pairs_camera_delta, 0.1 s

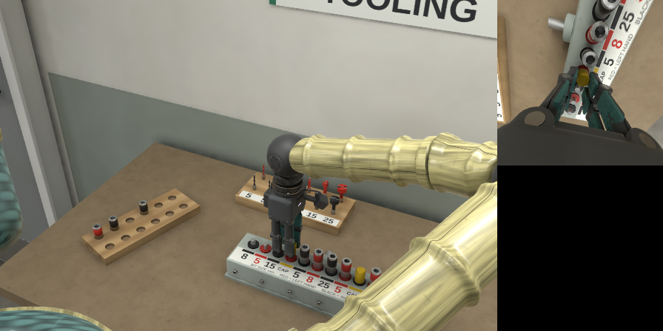R 84 171 1240, 2 83 56, -47 50 -73, 19. Base. Camera 942, -2 -83 -56

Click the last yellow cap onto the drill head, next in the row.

position x=+0 y=+9 z=+7 rotation rx=+0.1 ry=+0.2 rz=+0.0 grip=-19 | base forward=+0 left=+0 turn_left=+0.0
